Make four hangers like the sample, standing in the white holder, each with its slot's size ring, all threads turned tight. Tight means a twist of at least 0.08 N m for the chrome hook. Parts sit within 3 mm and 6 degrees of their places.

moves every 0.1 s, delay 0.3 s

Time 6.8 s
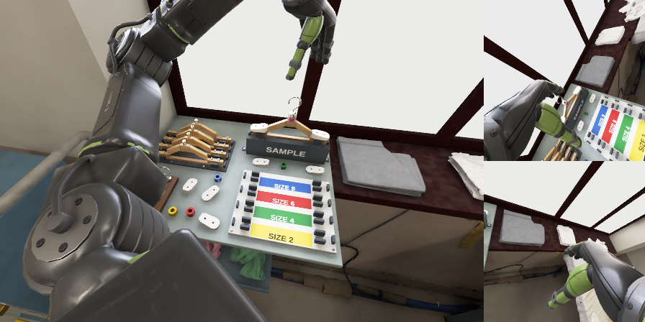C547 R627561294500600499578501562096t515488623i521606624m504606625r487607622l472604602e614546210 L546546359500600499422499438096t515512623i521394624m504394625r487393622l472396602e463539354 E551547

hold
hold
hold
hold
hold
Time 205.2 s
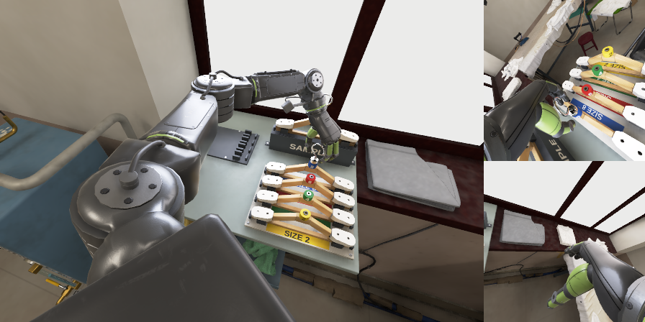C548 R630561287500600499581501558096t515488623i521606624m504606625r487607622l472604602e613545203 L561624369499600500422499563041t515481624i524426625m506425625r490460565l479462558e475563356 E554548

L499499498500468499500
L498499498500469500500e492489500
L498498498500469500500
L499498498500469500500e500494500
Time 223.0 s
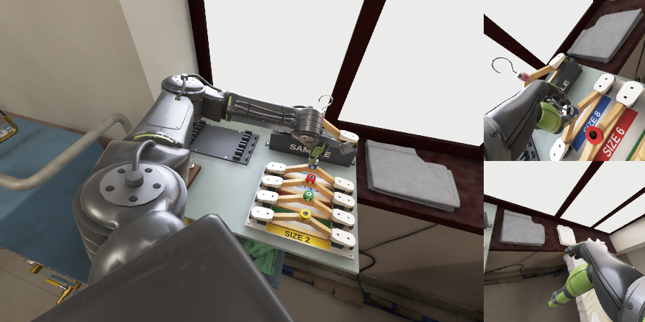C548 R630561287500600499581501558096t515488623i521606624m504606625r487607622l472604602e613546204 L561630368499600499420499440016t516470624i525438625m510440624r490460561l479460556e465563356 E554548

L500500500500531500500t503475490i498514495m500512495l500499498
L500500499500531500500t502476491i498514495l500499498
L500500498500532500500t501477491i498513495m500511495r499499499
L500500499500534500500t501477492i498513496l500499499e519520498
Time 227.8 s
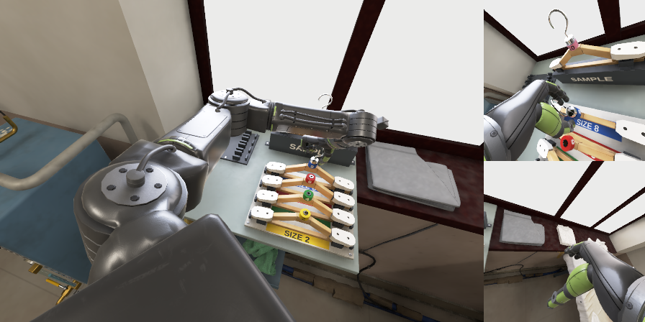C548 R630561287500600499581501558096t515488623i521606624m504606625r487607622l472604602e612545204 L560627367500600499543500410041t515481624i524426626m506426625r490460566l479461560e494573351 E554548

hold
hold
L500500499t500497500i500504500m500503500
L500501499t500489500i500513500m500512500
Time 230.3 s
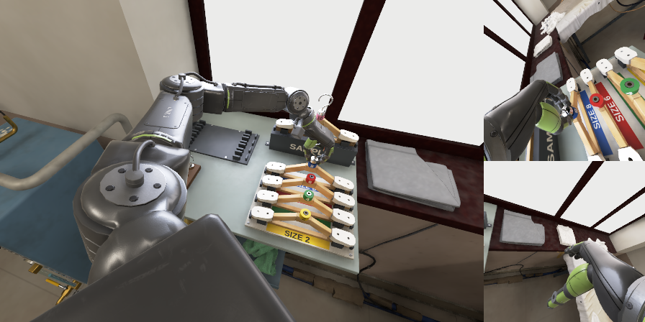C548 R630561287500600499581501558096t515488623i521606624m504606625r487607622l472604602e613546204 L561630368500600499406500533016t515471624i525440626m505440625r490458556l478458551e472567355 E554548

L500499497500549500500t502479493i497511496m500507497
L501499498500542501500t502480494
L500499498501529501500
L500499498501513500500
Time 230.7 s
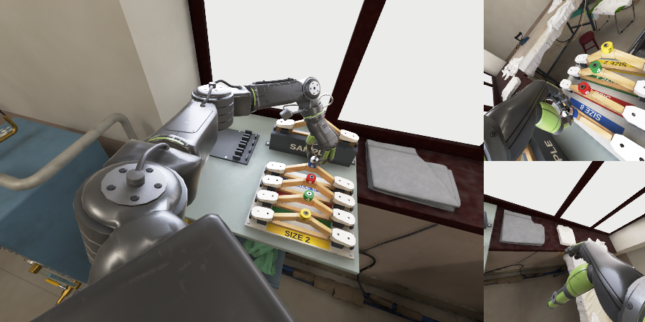C548 R630561287500600499581501558096t515488623i521606624m504606625r487607622l472604602e613546204 L562630368500600499452501587016t515471624i525440626m505440625r490457556l478458551e494570351 E554548

L499499498t501479493
hold
L500499499502500501500
Lt501477492i497512496
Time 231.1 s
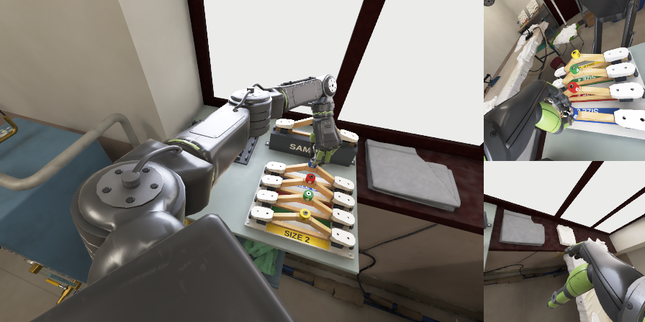C548 R630561287500600499581501558096t515488623i521606624m504606625r487607622l472604602e613545204 L561630368501600498484502599016t516472624i524440626m505440625r490457556l478458551e505569347 E554548

L500499498m500508497
hold
Li498513495
Lt501481494i498510496m500506497
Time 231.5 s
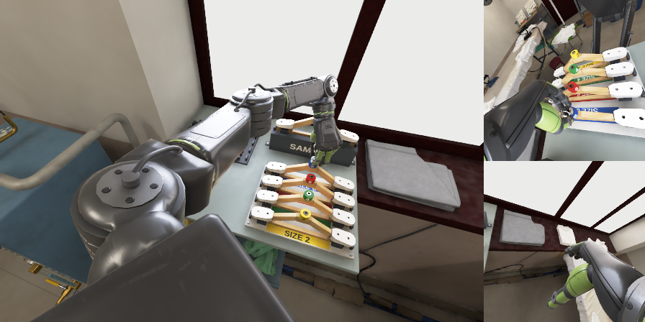C548 R630561287500600499581501558096t515488623i521606624m504606625r487607622l472604602e613545204 L562630368500600499484501599016t516471624i524440626m505440625r490457556l478458551e505569347 E554548

Lt500493498i499504499m500502499
L500498499t500501500i499499500m500499500
Lt500503500i500497500m500497500
Lt500504500i500495500m500495500
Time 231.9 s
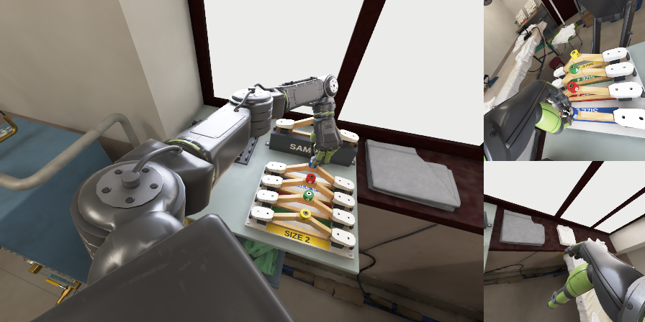C548 R630561287500600499581501558096t515488623i521606624m504606625r487607622l472604602e613545204 L562630368500600499484501599017t515471624i524440626m505440625r490457556l478458551e505569347 E554548

L499497498t500511500i500485499m500487500r500501502l500500502
L498494498t500509500i500487499r500502506l501502505
L499490498500498500500t500504500i500493500m501493500r500502504l500501503
L500489499500495500500t500499500r500503504l501502505
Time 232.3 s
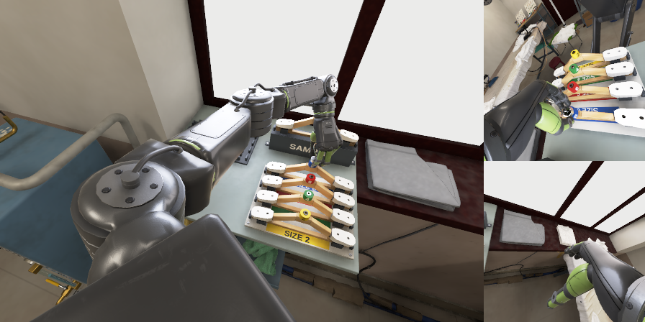C548 R630561287500600499581501558096t515488623i521606624m504606625r487607622l472604602e613545203 L562630368500600499484500599026t515476624i524435626m505435625r490457556l478458551e505569347 E554548

L500490499500485500500r500502504
L500492500500474500500l501501504e468499512
L498495501500462499500e453500515
L497498500500453499500r500499501e442501512
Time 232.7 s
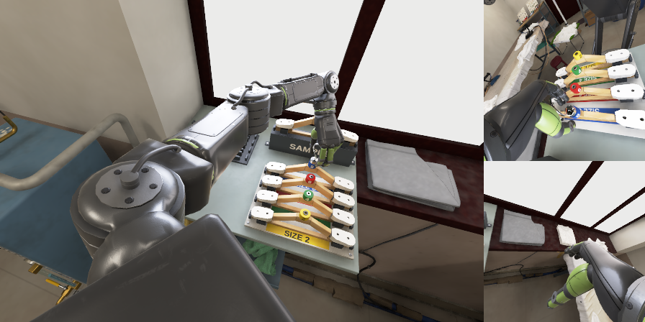C548 R630561287500600499581501558096t515488623i521606624m504606625r487607622l472604602e613545204 L562626368500600500478500598041t516482624i524425626m506426625r490460562l478460556e500568350 E554548

L496498499500449499500r500499501
L497498499500450499500r500499501
L498499499500455499500r500500501
L499499498500461500500
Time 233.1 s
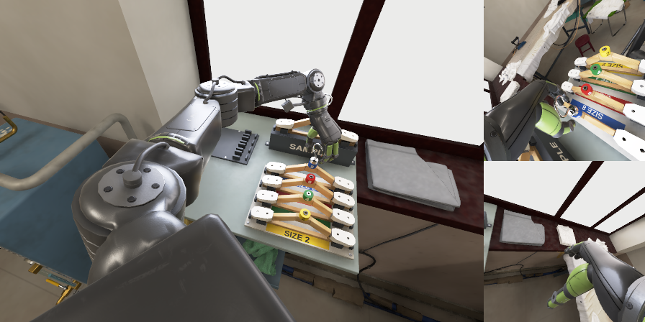C548 R630561287500600499581501558096t515488623i521606624m504606625r487607622l472604602e613545203 L562625369499600500426500568040t516481624i524425626m506426625r490460565l479461559e477567355 E554548

L499498498500464500500
L499498498500465500500e488490500
L498499497500466500500e495497500
L498499497500466499500e497511498
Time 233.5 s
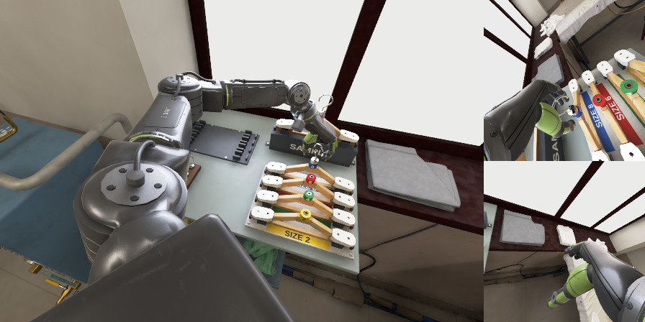C548 R630561287500600499581501558096t515488623i521606624m504606625r487607622l472604602e613546203 L561625369499600500400499509040t516481624i524425626m506426625r490460566l479461559e464564355 E554548

L498499498500461500500e503521497
L499498498500456500500e513523497
L500499498501451500500
L500499497501449500500
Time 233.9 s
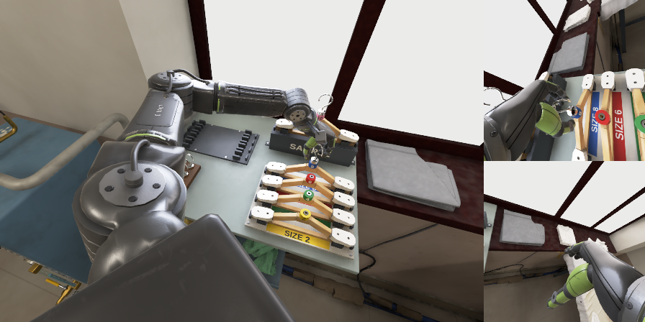C548 R630561287500600499581501558096t515488623i521606624m504606625r487607622l472604602e613545204 L560625368499600499409499458040t516481624i524425626m506426625r490460566l479461559e462567355 E554548

L500500497500452500500
L501503498500460500500
L501506498501473501500e528507496
L501509498500488501500
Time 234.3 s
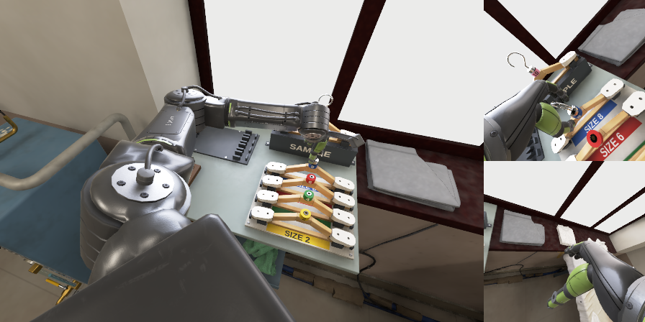C548 R630561287500600499581501558096t515488623i521606624m504606625r487607622l472604602e613546204 L560625368501600499461499408040t516481624i524425626m506426625r490460566l479461559e474575353 E554548

L501507499500497501500
L500504499
hold
L500499499500500500500
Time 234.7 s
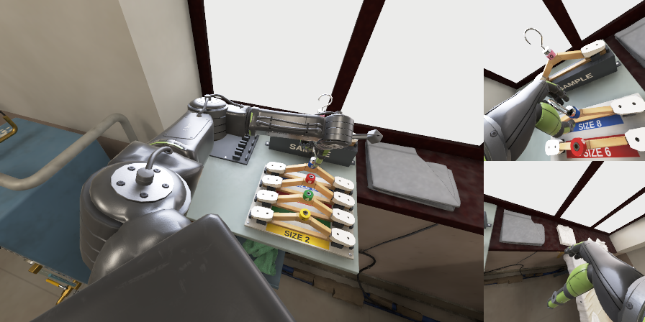C548 R630561287500600499581501558096t515488623i521606624m504606625r487607622l472604602e613545204 L560629368500600499493499400040t516481624i524425626m506426625r490460566l479461559e481577352 E554548

hold
L499499499t499488500i500513500m500511500
L499500499
L500501499t500488500m500512500
Lt500496500i499506499m500505500
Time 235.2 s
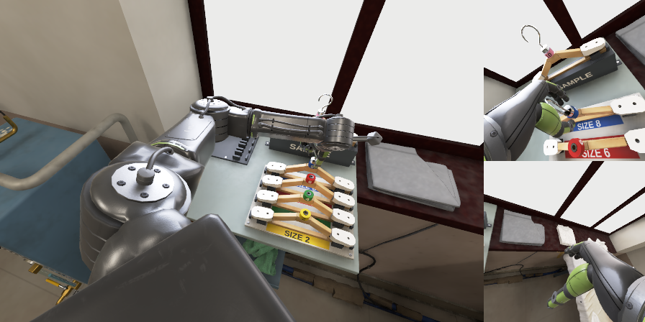C548 R630561287500600499581501558096t515488623i521606624m504606625r487607622l472604602e613545204 L561629368500600499493499400040t516480624i524426626m506427625r490460566l479461559e482578352 E554548

L499500499500508500500t501494498i499506498m500502499
L499500499500523500500t503478492i498513496m499509496r500499498l500500498
L499500499500537500500t504469487i497517494m499513494r500500497
L499500499500546500500t504468486i497518493m499513493l501500497
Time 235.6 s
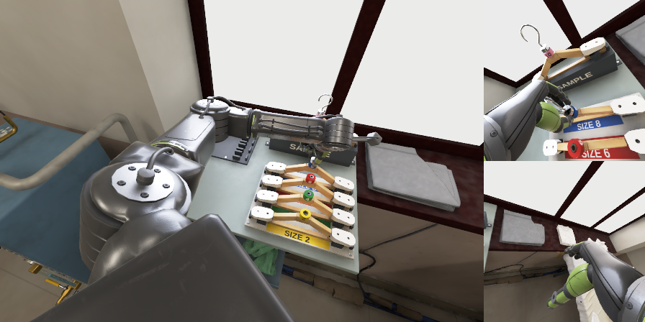C548 R630561287500600499581501558096t515488623i521606624m504606625r487607622l472604602e613546204 L561630368500600499491499400019t514471625i524437626m506438626r490460566l479461559e481578352 E554548

L500500499500547500500m500513493r500500497
L500500499500545500500t504470487r500500497l501499497e477486502
L500500499499542500500t503471488m500512495
L500500499499539500500t503473489i496516494m499511495r499500497l500500498e493488502
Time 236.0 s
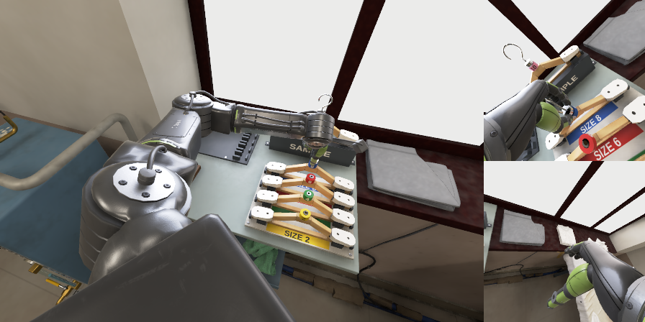C548 R630561287500600499581501558096t515488623i521606624m504606625r487607622l472604602e613545204 L561630368499600499438499421016t515469624i524438626m505439624r491460563l479461557e467573354 E554548

L500500500500536500500t503474490i497515495l500500498
L500500500500535500500t503476491i497514495m500509496r500499497l500500498
L500500499500535500500t503477491r500499498l500499498
L500500499500535500500
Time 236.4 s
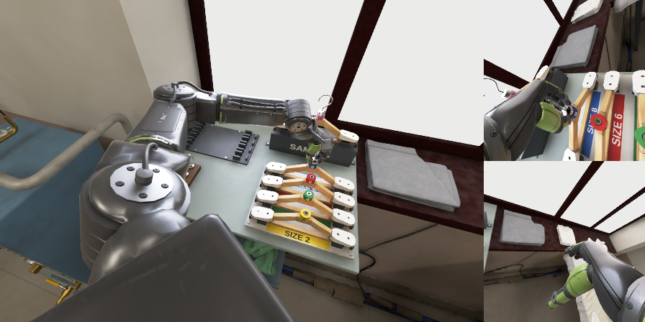C548 R630561287500600499581501558096t515488623i521606624m504606625r487607622l472604602e613546204 L561630368499600499404499472016t514469624i524438626m506439624r490460559l479460554e463568355 E554548

L500500498500536500500t503478492r500499499l500499499
L500500498500536500500t503477491l500499499
L500500497500534500500t503476491r500499499
L500499497500529500500t503475491r499499499
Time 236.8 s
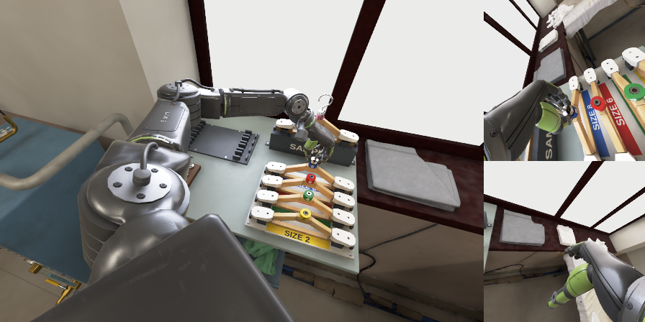C548 R630561287500600499581501558096t515488623i521606624m504606625r487607622l472604602e613546204 L561630369500600499403500523016t515469624i524438626m506439624r490459557l479459552e469571355 E554548

L500499498500526501500t502474490i497516495m499509496r499498499
L500499498500525501500i497516494
L500499497500524500500t500475490
L499499497501524500500t498475490i498517494
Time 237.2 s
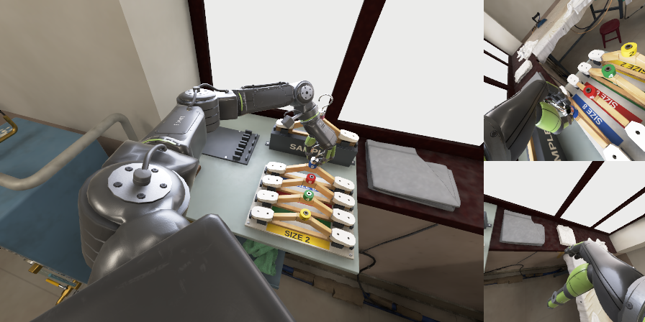C548 R630561287500600499581501558096t515488623i521606624m504606625r487607622l472604602e613546204 L562630368501600499424501565016t517469624i524437626m506440624r490458556l478458551e481573354 E554548

L499499498501521500500
L500499498500512501500
hold
Lt496475490
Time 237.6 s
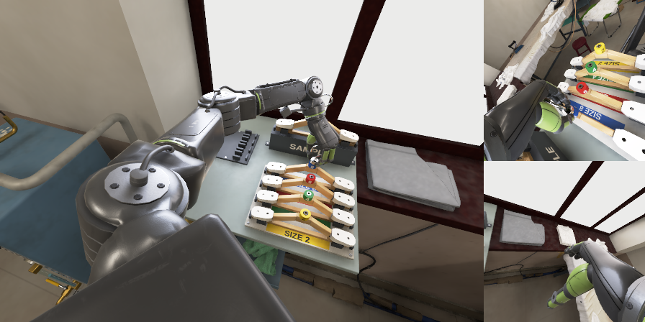C548 R630561287500600499581501558096t515488623i521606624m504606625r487607622l472604602e613545204 L561630368501600499452501588016t519469624i524436626m505441624r490457556l478458551e492573351 E554548

L499499498
Lt496483495i498512497m500505498
L499499499t499496499i500503499m500501499
Lt500502500i500499500m500498500
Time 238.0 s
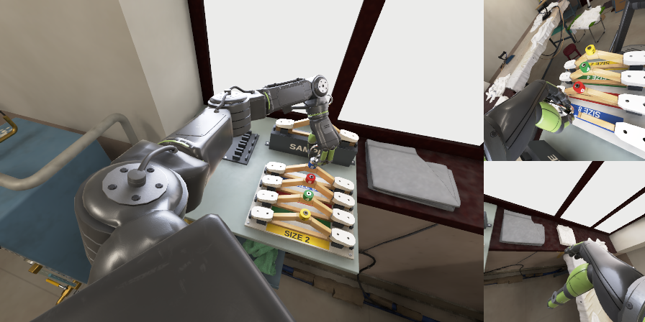C548 R630561287500600499581501558096t515488623i521606624m504606625r487607622l472604602e613545203 L562630368500600499457501590015t519469624i524437626m505441624r490457556l478458551e494572351 E554548

Lt500503500i500497500m500496500
L499498499500500500500t499506500i500493500m500493501r500501501l500500501
L499497498t498519500i500481499m500479501r500502504l500501504
L500492498t497516500i500485499m501482500l500501503
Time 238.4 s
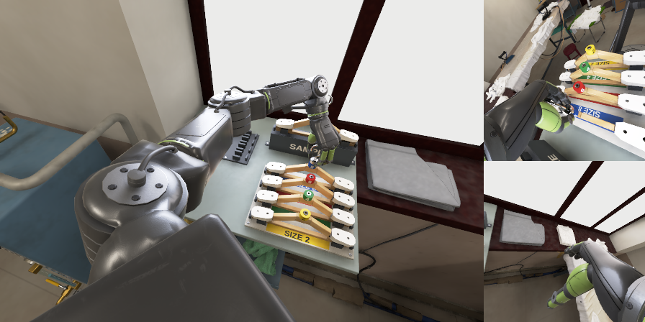C548 R630561287500600499581501558096t515488623i521606624m504606625r487607622l472604602e613545204 L561630368500600499457501590019t519471624i524435626m505439624r490457556l478458551e494572351 E554548

L500479498t498510500i499492499m501489500r500501506l501502505e501488503
L500467498l500500503
L499461499t499500500r500501504l500500503
L497464498r500501503
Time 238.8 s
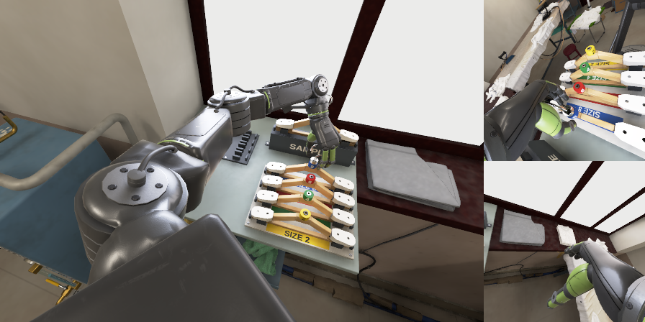C548 R630561287500600499581501558096t515488623i521606624m504606625r487607622l472604602e613545203 L562628368500600499457501590053t516487624i524418625m506420625r490459560l478459554e493570351 E554548

L491472499r500500502l501500501
L480483502500499500500r500500502l501500501
L462493505500497500500
L445501507500496500500l500501501
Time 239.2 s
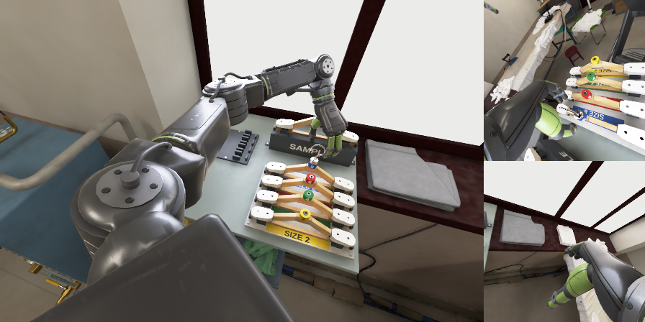C548 R630561287500600499581501558096t515488623i521606624m504606625r487607622l472604602e613546204 L561613368500600499457501591054t515488624i523418625m506419625r490460565l478460558e490565354 E554548

L437506508500496500500e443498502
L435508508500496500500
L435510508499496500500
L436511508499496500500
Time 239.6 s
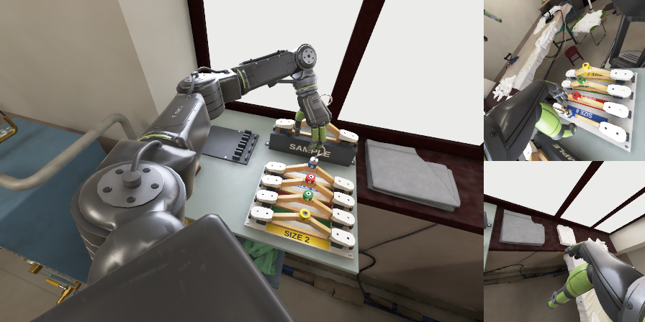C548 R630561287500600499581501558096t515488623i521606624m504606625r487607622l472604602e613546203 L542611371500600500454500589054t515488624i523418625m506419625r490460566l478460559e468564356 E554548

L437511508500497500500
L436512508500497500500
L436513508500496501500
L436514508500496501500
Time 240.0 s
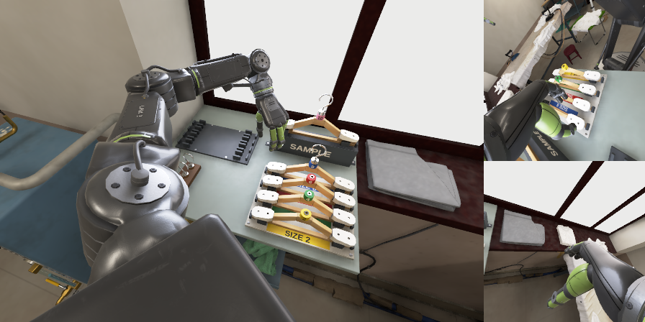C548 R630561287500600499581501558096t515488623i521606624m504606625r487607622l472604602e613545203 L514616376500600499448501585054t515488624i523418625m506419625r490460566l478461559e445561351 E554548

L437515508500496500500
L438515509500496500500
L440516508500496500500
L446516506500497500500
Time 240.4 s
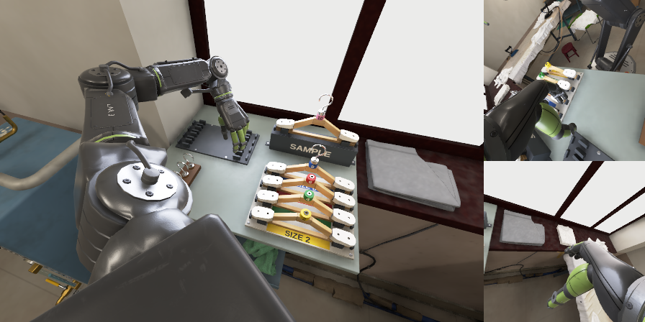C548 R630561287500600499581501558096t515488623i521606624m504606625r487607622l472604602e613546203 L486622380500600499443501582054t515488624i523418625m506419625r490460566l478461559e431555345 E554548

L456515505501498501500
L466513504501498501500
L479510502
L489508500
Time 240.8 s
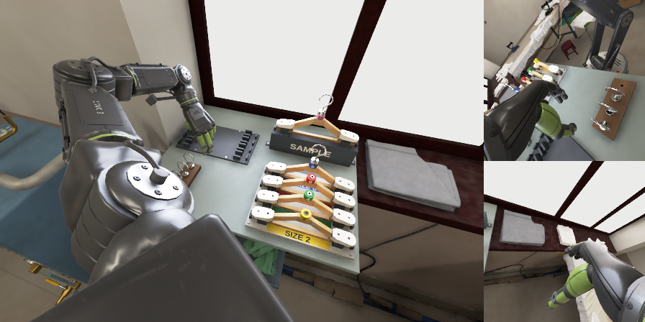C548 R630561287500600499581501558096t515488623i521606624m504606625r487607622l472604602e614546203 L461630384501600499439501579054t515488624i523418625m506419625r490460566l478461559e427552342 E554548

L495504499
hold
hold
hold
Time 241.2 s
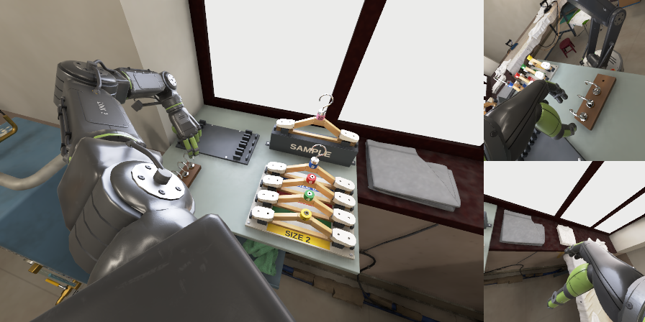C548 R630561287500600499581501558096t515488623i521606624m504606625r487607622l472604602e614546203 L453635386500600500438500578054t515488624i523418625m506419625r490460566l478461559e428553343 E554548

L500507498500499500500
L500517498
L500525499
L500529499
L500529498
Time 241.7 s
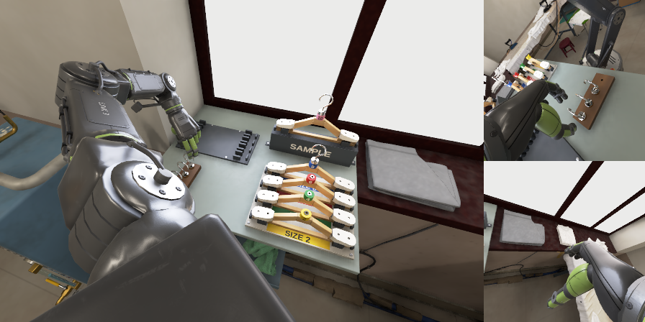C548 R630561287500600499581501558096t515488623i521606624m504606625r487607622l472604602e614546204 L453637386500600500437500578054t515488624i523418625m506419625r490460566l478461559e429555344 E554548

L500525498
L500519498
L500512499500499500500
L499505499
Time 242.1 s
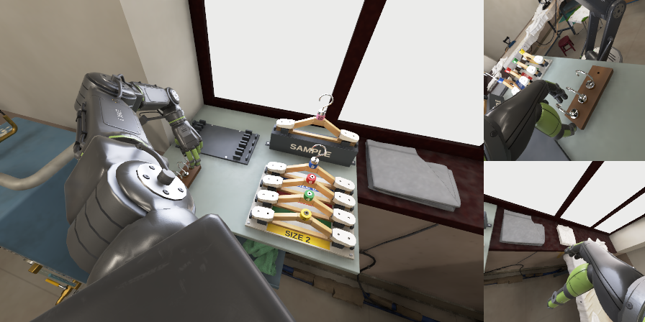C548 R630561287500600499581501558096t515488623i521606624m504606625r487607622l472604602e613546203 L453650386500600500437501577054t515488624i523418625m506419625r490460566l478461559e434563346 E554548

hold
hold
hold
hold
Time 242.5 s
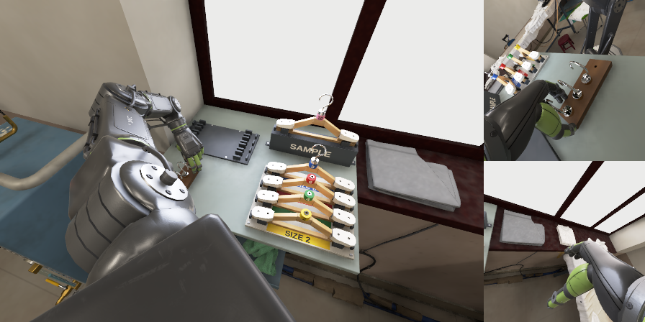C548 R630561287500600499581501558096t515488623i521606624m504606625r487607622l472604602e613546203 L453655386500600499436501577054t515488624i523418625m506419625r490460566l478461559e436566347 E554548

L501499498t500488500i500512500m500512500
L501500498
Lt500489500i500512500m500512500
Lt500490500i500512500m500512500
Lt500491500i500511500m500507500
Lt500491500i500505500m500505500
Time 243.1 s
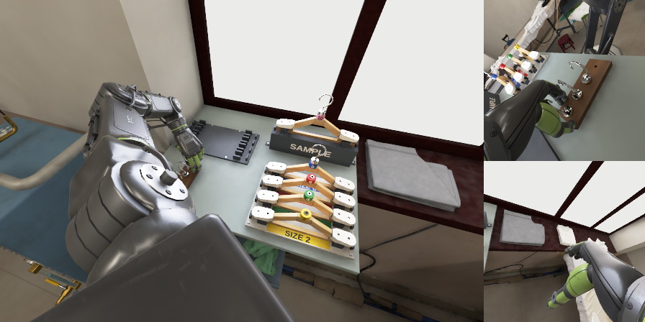C548 R630561287500600499581501558096t515488623i521606624m504606625r487607622l472604602e613546203 L453656386500600499436501577034t515478624i523429625m506430625r490460566l478461559e436566347 E554548

Lt500494499i500503499m500503499l501500500
Lt502478492i498511496m499511495r500500498l501500498
Lt504465484i497518492m499517491r500500497
Lt504468485i497517493m499515492r500500497l501500497
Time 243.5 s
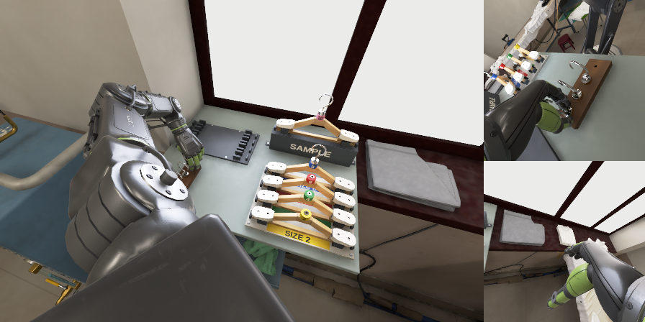C548 R630561287500600499581501558096t515488623i521606624m504606625r487607622l472604602e613546203 L453655386500600500436500577020t515472625i524437626m506438626r490460566l478461559e436566347 E554548

Lt504469486i497519493m500517492r500500497
Lt504470487r500500497l501500498
Lr500500497l500500498
Lt503471488i497517494m498516493r500500497l500500498
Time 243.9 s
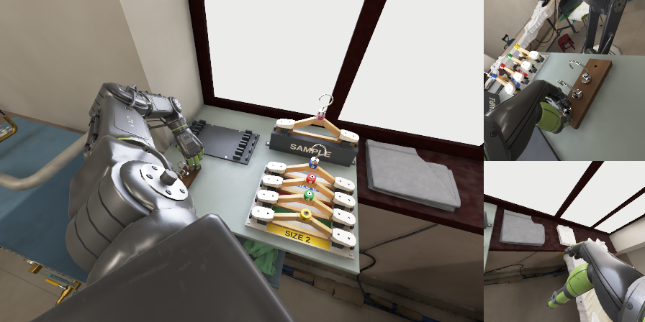C548 R630561287500600499581501558096t515488623i521606624m504606625r487607622l472604602e613546203 L453656386500600499436501577016t515469624i523438625m505439625r490460563l479461556e436566347 E554548

Lt503478493i498513496m497512495r500499497l500500498
Lt502483495i498511497m498510496r500499497l500499498
L500497499t502486496i499509497m499508497l500499498
L502488500501499500500t502487497i499508498m500506498r500499498
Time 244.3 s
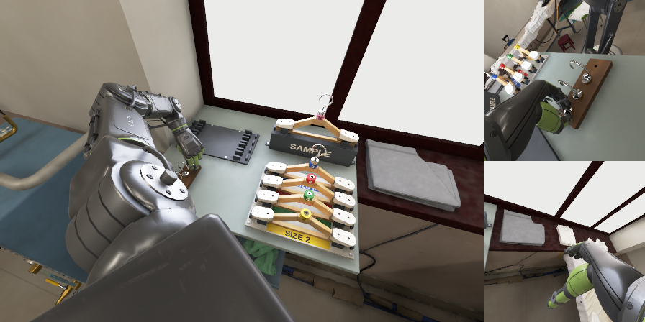C548 R630561287500600499581501558096t515488623i521606624m504606625r487607622l472604602e613546203 L453656386500600499436501577016t515470624i524438626m507439625r490460560l479461554e436566347 E554548

L506476501500496500500t502489497i499507498m500505498l500499499
L520470506500485500500t501490497i498506498r500499499
L537470511500473500500m500504498r499498499l500499499
L551471513500462499500t501491497
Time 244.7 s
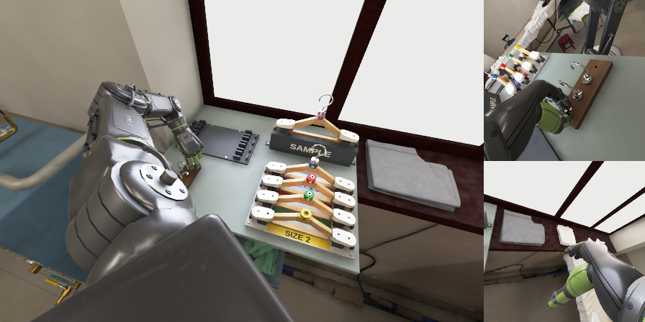C548 R630561287500600499581501558096t515488623i521606624m504606625r487607622l472604602e613546203 L454653386500600500435500576017t515471624i524438626m506440625r490459557l478459552e434562346 E554548

L558473513500456499500t501490498
L555477509500457499500
L548482504501461499500t502489497
L543484502501465499500
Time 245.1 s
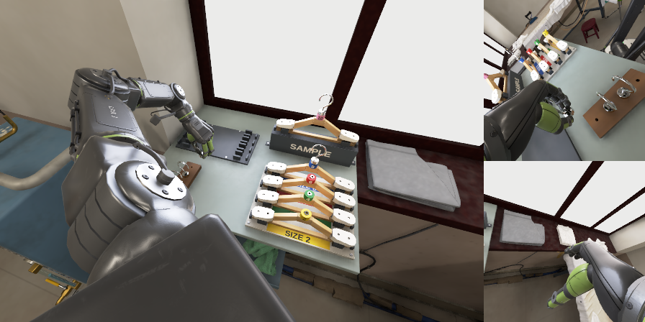C548 R630561287500600499581501558096t515488623i521606624m504606625r487607622l472604602e613546203 L471640391500600499408500540018t515472624i523439626m506440625r490457556l478458551e429554343 E554548

L534487499501472499500e495497497
L527491497501478499500t501490498
L523492496500480499500
L522492496500480499500
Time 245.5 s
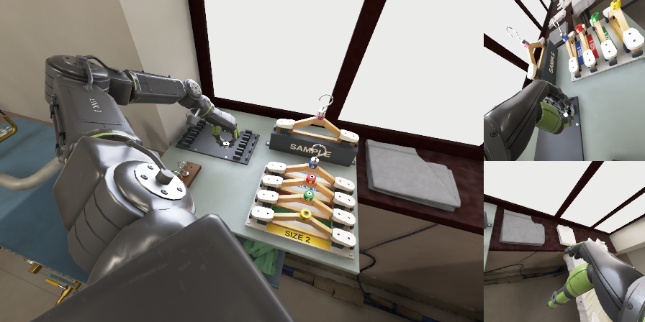C548 R630561287500600499581501558096t515488623i521606624m504606625r487607622l472604602e613546204 L492633393501600500401501485018t516472624i523438626m506440625r490457556l478458551e425549341 E554548

L523492496500481499500
L523492494500481500500
L522492493501481500500
L521493492501480500500
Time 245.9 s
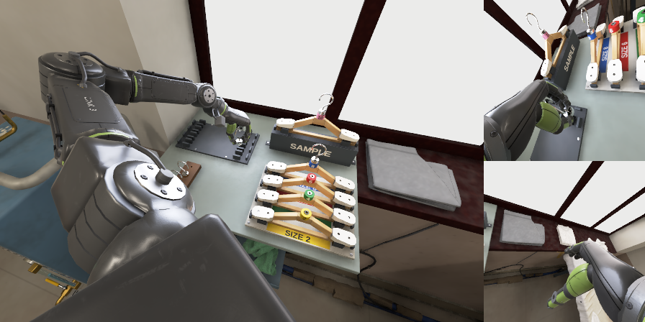C548 R630560287500600499581501558096t515488623i521606624m504606625r487607622l472604602e613545204 L502630392501600500410501457018t516472624i523438626m506440625r490457556l478458551e426549341 E554548

L520493492501480499500
L521493493501480499500
L524492490500478500500
L533491483500469500500e531527516
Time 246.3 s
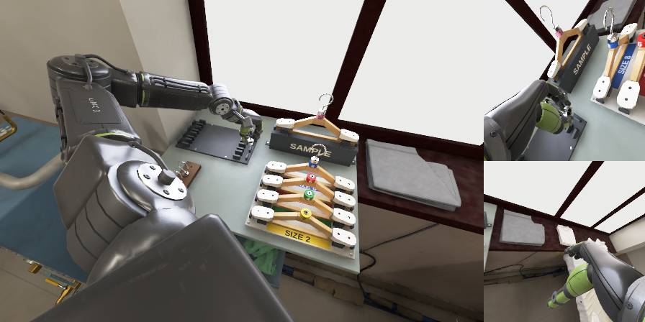C548 R630560287500600499581501558096t515488623i521606624m504606625r487607622l472604602e613545204 L512627389501600501426501433018t516472624i523438626m506440625r490457556l478458551e428552343 E554548

L541490477501460500500e550534521
L546489470501456500500e571530523
L547490463500453500500e586521520
L543489462501456501500e589518510
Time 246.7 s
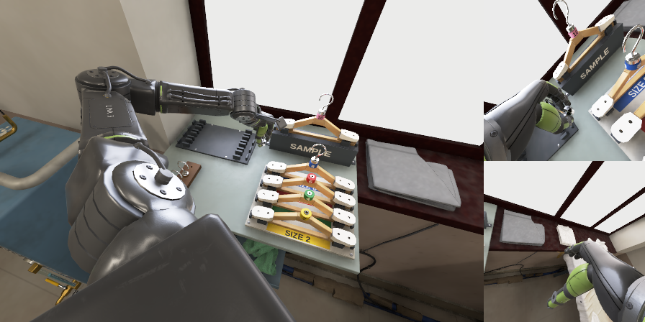C548 R630561287500600499581500558096t515488623i521606624m504606625r487607622l472604602e614546204 L524625384501600501459502409018t516472624i523438626m506440625r490457556l478458551e442564350 E554548

L534493464501463502500e577515500
L528498464500468501500e568494497
L525500466499471501500e562473496
L523501468500472501500e557470492
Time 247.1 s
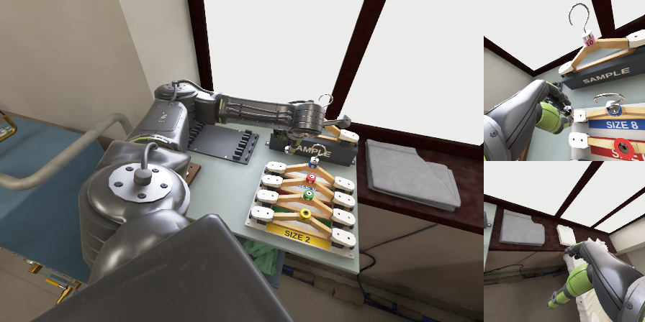C548 R630561287500600499581501558096t515488623i521606624m504606625r487607622l472604602e613545204 L543621369499600503523503403018t516472624i523438626m506440625r490457556l478458551e476572354 E554548

L518504474500478501500e546479489
L511507483500486500500e529489491
L504507491500493499500e515493495
Lt500490497m500503499e506498498
